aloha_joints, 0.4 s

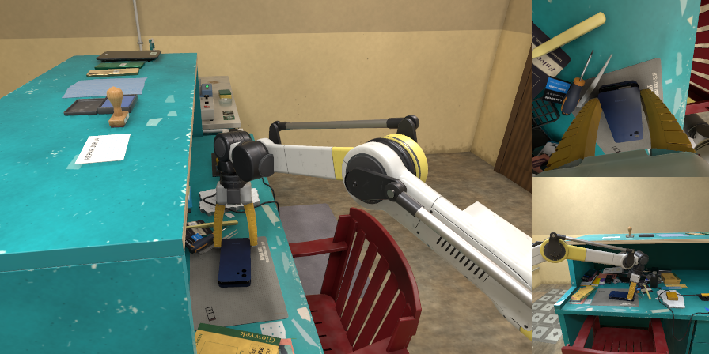R joints 60 74 107 8 101 -145, 427 -627 23, 2 23 -97, -100 8 0, 74. Torso joints 33. Camera 467 192 638, -13 -88 -46, -99 14 0
[1.052, 1.292, 1.859, 0.137, 1.766, -2.526, 0.66, 0.033]

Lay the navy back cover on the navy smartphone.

[1.055, 1.316, 1.866, 0.136, 1.765, -2.528, 0.65, 0.033]
